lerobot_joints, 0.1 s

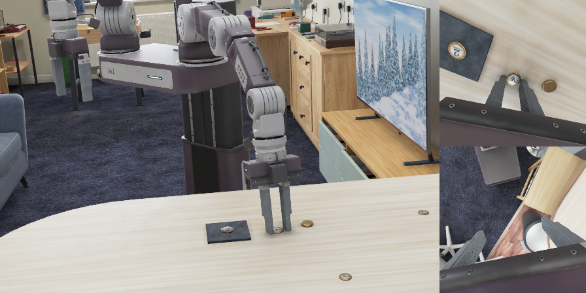R joints -36 34 87 0 59 36, 402 60 243, 0 0 -100, 0 100 0, 110. L joints 60 84 40 0 46 0, 339 677 14, 9 15 -98, -87 50 0, 27. Torso joints 859. Camera 1273 1464 584, -67 -68 -30, -70 72 -6
{"right_j1.pos": -35.7, "right_j2.pos": 34.1, "right_j3.pos": 86.9, "right_j4.pos": 0.0, "right_j5.pos": 59.0, "right_j6.pos": 35.7, "right_grip.pos": 100, "left_j1.pos": 60.4, "left_j2.pos": 84.0, "left_j3.pos": 39.6, "left_j4.pos": 0.1, "left_j5.pos": 46.1, "left_j6.pos": -0.4, "left_grip.pos": 25, "t1.pos": 859.4}

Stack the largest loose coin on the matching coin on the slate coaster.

{"right_j1.pos": -35.7, "right_j2.pos": 34.1, "right_j3.pos": 86.8, "right_j4.pos": 0.0, "right_j5.pos": 59.1, "right_j6.pos": 35.7, "right_grip.pos": 100, "left_j1.pos": 60.4, "left_j2.pos": 83.9, "left_j3.pos": 40.1, "left_j4.pos": 0.1, "left_j5.pos": 45.5, "left_j6.pos": -0.4, "left_grip.pos": 16, "t1.pos": 859.3}
